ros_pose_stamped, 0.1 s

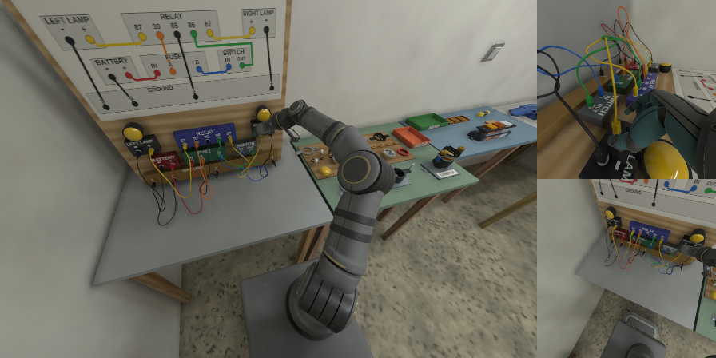R 651 2 229, 71 1 -70, -1 100 0, 28, tips 14 13 104, 13 70 105, 5 36 60. Base. Head -15 48. Camera 16 138 669, 65 -17 -74, -26 -97 0
pose: {position: {x: 0.6512, y: 0.0018, z: 0.2288}, orientation: {x: -0.006, y: 0.922, z: 0.001, w: 0.387}}
gripper: {position: 0.0278}
thumb: {thumb_x: 0.0140, thumb_y: 0.0127, thumb_z: 0.1044}
index: {index_x: 0.0127, index_y: 0.0698, index_z: 0.1049}
middle: {middle_x: 0.0052, middle_y: 0.0363, middle_z: 0.0596}
base: {forward: 0.0000, left: 0.0000, turn_left: 0.000}
head: {pan: -0.260, tilt: 0.839}

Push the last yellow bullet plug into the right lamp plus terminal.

pose: {position: {x: 0.6120, y: -0.0114, z: 0.2480}, orientation: {x: -0.005, y: 0.931, z: 0.002, w: 0.366}}
gripper: {position: 0.0306}
thumb: {thumb_x: 0.0125, thumb_y: 0.0102, thumb_z: 0.1044}
index: {index_x: 0.0131, index_y: 0.0696, index_z: 0.1050}
middle: {middle_x: 0.0052, middle_y: 0.0363, middle_z: 0.0623}
base: {forward: 0.0001, left: 0.0000, turn_left: 0.000}
head: {pan: -0.259, tilt: 0.839}
